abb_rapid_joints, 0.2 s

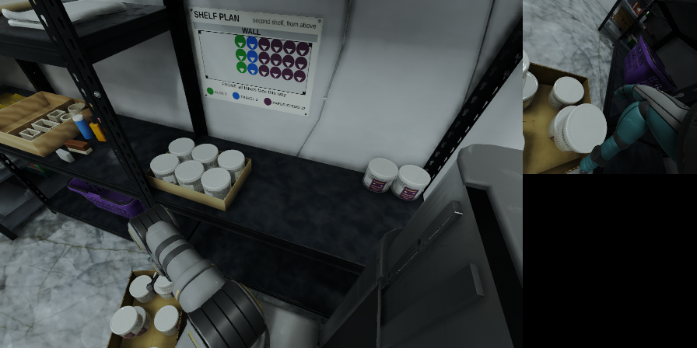R joints 25 86 3 83 -3 -26 -4, 490 -163 225, 0 0 -100, 94 -34 0, 81, tips 12 -24 95, 18 102 96, 3 103 97. Torso joints 207. Base. Head -69 45. Camera -32 82 1181, 25 -66 -71, -94 -35 0
MoveAbsJ [25.5,86.2,2.6,83.1,-2.5,-26.3,-3.6], vmax, fine, tool0;
g_MoveTo 80.6;
Set_thumb [12.4,-23.9,95.4];
Set_index [18.0,102.4,95.9];
Set_middle [3.2,103.0,97.3];
Set_torso [206.5];
Set_base [0.0,0.0,0.0];
Set_head [-69.4,45.0];

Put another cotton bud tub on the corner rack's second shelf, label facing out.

MoveAbsJ [25.4,95.5,2.6,72.6,-3.1,-25.1,-3.4], vmax, fine, tool0;
Set_thumb [12.3,-23.8,95.4];
Set_index [18.1,102.2,96.0];
Set_head [-69.3,45.0];
